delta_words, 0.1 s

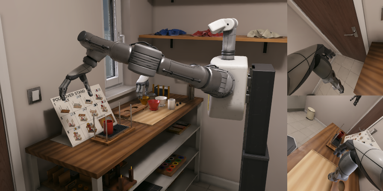R -5 527 1858, 0 100 0, -52 0 -85, 69, tips 12 9 134, 26 94 135, 7 94 135, -11 44 71. L -303 334 1193, 0 100 0, 90 -1 43, 104, tips 9 10 133, 25 -112 135, 7 -113 135, -11 -113 131. Base. Camera 1564, 0 27 96, 100 1 0

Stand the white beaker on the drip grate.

R right 38 down 6 away 42 tipaway 0 open 1t500500500i500500500m500500500r500500499 L right 0 tipaway 0 B500500500
